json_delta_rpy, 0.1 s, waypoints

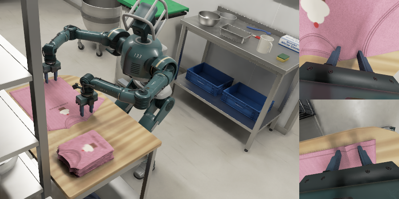R 477 -300 815, 1 0 -100, -100 -2 -1, 48. L 471 78 814, 0 0 -100, -100 -2 0, 48. Base. Camera 1223 1178 1892, -61 -54 -58, -73 67 14

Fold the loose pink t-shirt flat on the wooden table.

{"right": {"position": {"x": 0.7, "y": -0.4, "z": -3.8}, "rotation": {"roll": 0.0, "pitch": 0.0, "yaw": -0.5}, "grip": 0.37}, "left": {"position": {"x": -0.9, "y": 0.2, "z": -5.8}, "rotation": {"roll": 0.0, "pitch": 0.5, "yaw": 0.1}, "grip": 0.37}, "base": {"forward": -0.6, "left": -0.2, "turn_left": 0.0}}
